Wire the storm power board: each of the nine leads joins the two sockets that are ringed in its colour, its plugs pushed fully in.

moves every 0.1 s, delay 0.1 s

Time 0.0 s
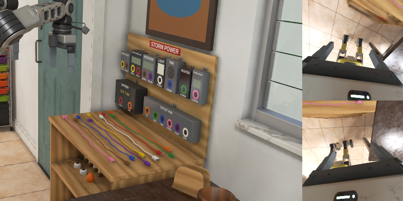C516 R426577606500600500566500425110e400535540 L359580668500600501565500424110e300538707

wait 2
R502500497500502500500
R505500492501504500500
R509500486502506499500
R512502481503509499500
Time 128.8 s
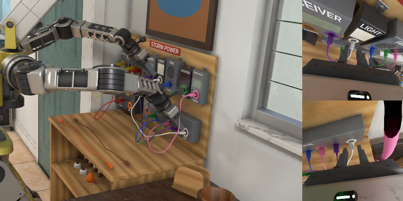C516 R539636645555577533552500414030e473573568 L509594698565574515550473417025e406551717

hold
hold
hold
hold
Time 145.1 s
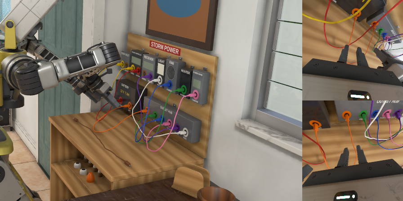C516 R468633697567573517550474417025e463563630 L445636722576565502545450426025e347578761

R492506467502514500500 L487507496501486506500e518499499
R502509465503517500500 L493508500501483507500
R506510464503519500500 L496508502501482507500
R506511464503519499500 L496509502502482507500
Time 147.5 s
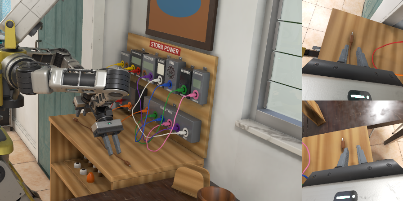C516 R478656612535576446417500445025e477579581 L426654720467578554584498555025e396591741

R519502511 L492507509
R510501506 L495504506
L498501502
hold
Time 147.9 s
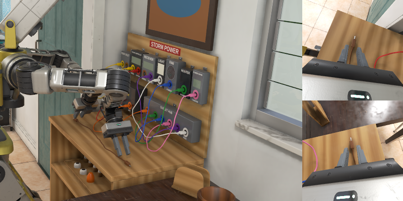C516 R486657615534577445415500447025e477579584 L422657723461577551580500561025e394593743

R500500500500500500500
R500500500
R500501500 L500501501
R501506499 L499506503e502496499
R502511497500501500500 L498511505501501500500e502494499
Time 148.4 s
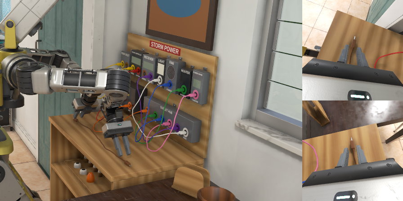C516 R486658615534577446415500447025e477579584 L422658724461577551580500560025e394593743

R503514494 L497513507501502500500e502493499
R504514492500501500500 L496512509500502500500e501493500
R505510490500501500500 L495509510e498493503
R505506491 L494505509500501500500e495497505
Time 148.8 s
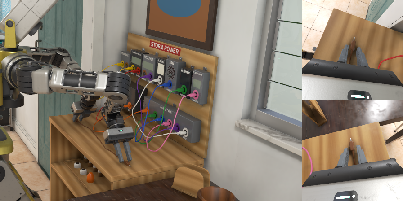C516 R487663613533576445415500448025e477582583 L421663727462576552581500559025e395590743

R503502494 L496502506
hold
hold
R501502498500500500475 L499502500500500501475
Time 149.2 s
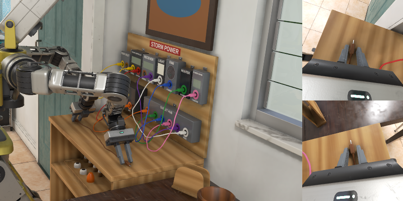C516 R488664611533577445415500448025e477582581 L419664729463576553582500558025e393589744

hold
hold
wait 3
R500498502 L501498497
R497494505 L503493495e505492496
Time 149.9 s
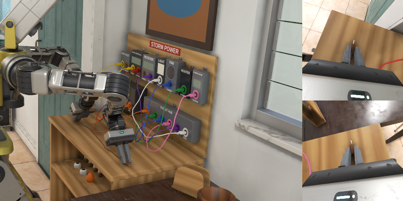C516 R488664611533577445415500448012e477582581 L419664729463576553582500558012e393589744

R492486511500498500500 L507486494500502500500e508483494
R485480516500495500500 L510481497500505499500e507479496
R476476521500490500500 L512479503500511500500
R469473525500485500500 L514476511500516500500
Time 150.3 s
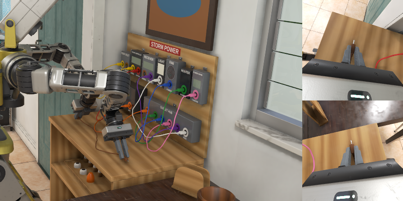C516 R485659615535577446416500445012e477580583 L422659727465576554584500555012e396584742

R465472526500483500500 L515475515500518500500
R464472527500482500500e498479532 L516476516500519500500
R468472529500482500500e495472537 L517476515500519500500
R474472533499482500500e491466540 L516476515500519500500
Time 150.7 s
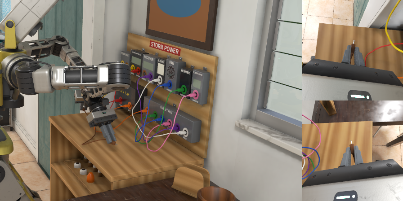C516 R470647625547577457432501427012e477573593 L428648733479576561595500532012e393575744

R484472539499482501500e488468536 L516476515500519500500
R494472545500482501500e488472527 L516477515500520500500
R499473548501482501500 L516476514500520500500
R500472548500482500500 L516476514500519500500e480490510
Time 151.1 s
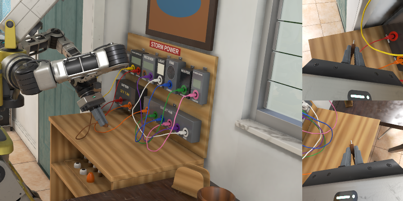C516 R463635642557577470454499411012e472560608 L435638739497576565600500504012e387567747

R500471549500481499500 L517476514500519500500e480493510
R501472549500481500500 L517476514500519500500
R503474549501481500500 L516476513500519500500
R507475548501482500500 L516476513500519499500
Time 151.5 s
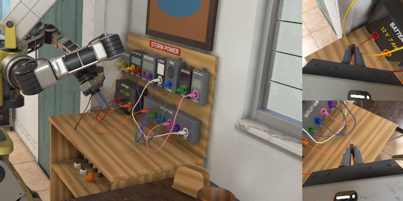C516 R462623662563577486480499402012e467553615 L442628745516576563597500476012e378563751

R514477548500482500500 L516476513500520499500
R520480548500481500500 L516476513500520500500
R524481548501481500500 L516476512500519500500
R524481547501481500500 L516476512500519500500
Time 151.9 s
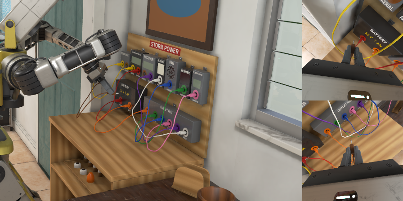C516 R467613683564577504507499400012e464551619 L448617751533576556586500449012e368560754

R524481547501481500500 L515476512500520500500
R524482548500481499500 L515475512500520500500
R524483547500482499500 L516476512500519500500
R524484545501483500500 L517478513500518499500
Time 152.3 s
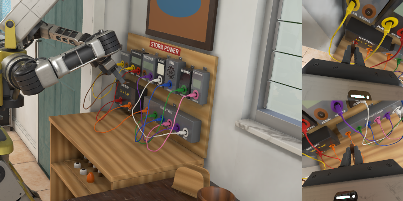C516 R476605704560577521534500406012e463552623 L455607756547576544568500427012e361559756

R525488536501487500500 L519484513500513500500
R523494526500492500500 L520490512500508500500
R517498514 L515496508
R509500506 L508499505
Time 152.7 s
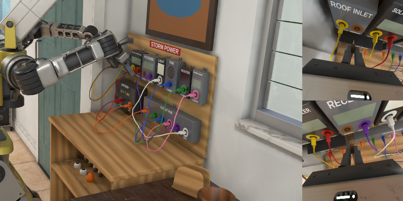C516 R486599720555577532551500414012e461556630 L463600762555576534552500415012e361560756

hold
L501500500
hold
hold
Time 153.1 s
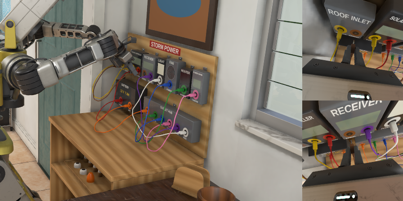C516 R488599721555577533551500414012e460557631 L465599763556576533552500414012e363560756

L500500500
R501500500 L501500500
R505501503 L504500502
R509501506 L508500504500501500500e506496497
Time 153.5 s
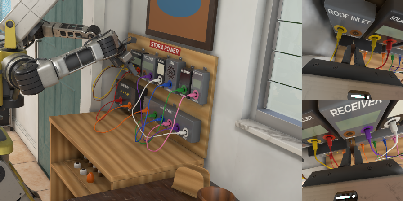C516 R488599721555577532551500414012e460557631 L465599763556576533552500414012e363560755

R511501507501500500500 L510500506e509496496
R512501507 L511499506501500500500e510498496
R511501506501500499500 L511500505e510502497
R510500506 L509500506
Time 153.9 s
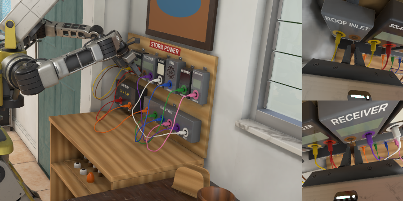C516 R493600724555577533551500414012e459559634 L469599765556576533551500414012e366559754

R511500505500500499500 L508500505
R512500506 L509500505
R514500506501500498500 L511500506501500499500
R514500506 L512500507501501498500
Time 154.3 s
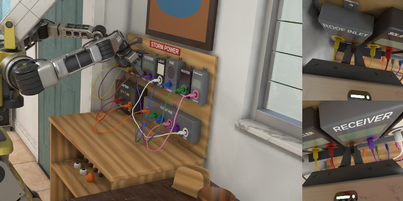C516 R495600726555577533551500414012e457561636 L472599767555576533551501414012e370559753

R513500506 L513500507
L513500507
L512500507
L512500507501500497500
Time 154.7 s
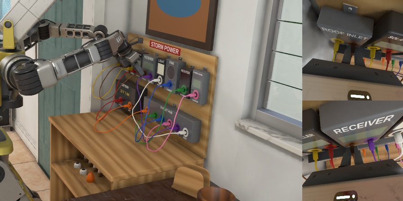C516 R495600726555577532552499414012e457562638 L473599768555577533551501414012e372560753

hold
hold
R511500505 L510500506
R509500504502500498513 L508500505501500497513
R506500502 L505500503
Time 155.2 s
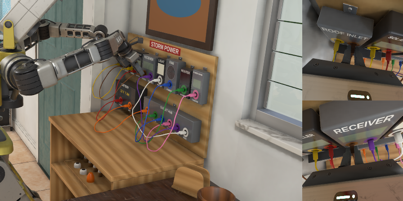C516 R495600726555577532552500414012e457562637 L473599768555577533551501414012e372560753

R502501500 L502500501
R493499497 L495500497
R493494496 L494495497
R490489494 L490489494
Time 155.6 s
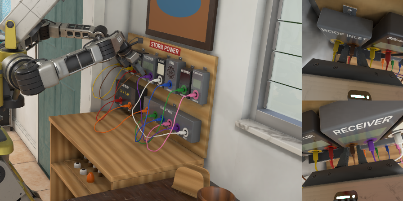C516 R496599726556576534551500414025e458560636 L473599768556575534551501414025e370560753

R484485491 L484485490
R474486486 L474486485
R466490481 L465490481
R459493477 L459493477e466495506
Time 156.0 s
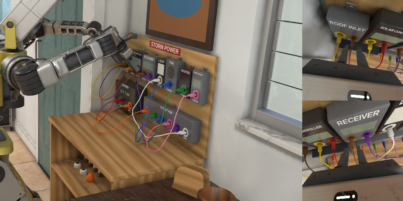C516 R487594721556576534552500414025e459555631 L464593763557575534551501414025e364558755

R456494475 L456495475
R454495474 L455495474
R454496475500500500535 L455496474500500501535
R455495475 L455495475
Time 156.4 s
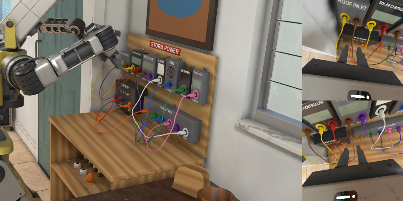C516 R469592710556575534552500414025e460548623 L446591752557575534551501414025e349557757

R457495476 L457495476
R466496481 L466497481
R477498487e493490498 L477499486
R489500494 L488500493e491498498
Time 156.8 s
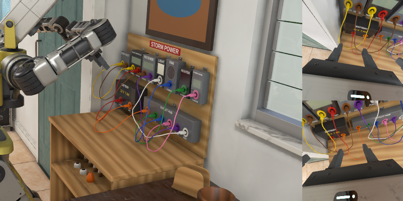C516 R453590700556575534552500414060e459542619 L430589742557575534551501414060e337560757

R496500498 Le496498499
hold
hold
hold
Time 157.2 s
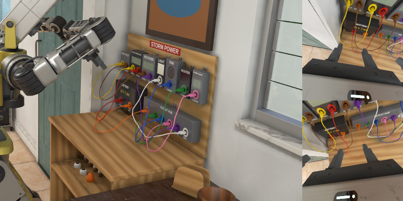C516 R451590699556575534552500414060e457540619 L428589741557575534551501414060e335560757

hold
hold
hold
hold
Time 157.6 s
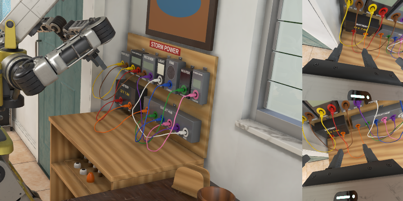C516 R451590699556575534552500414060e457540619 L428589741557575534551501414060e335560757

hold
hold
hold
hold
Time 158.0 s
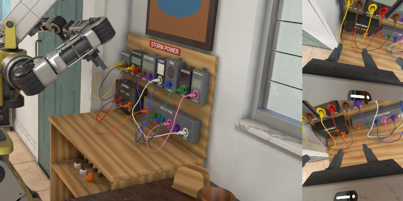C516 R451590699556575534552500414060e457541619 L428589741557575534551501414060e335560757

done
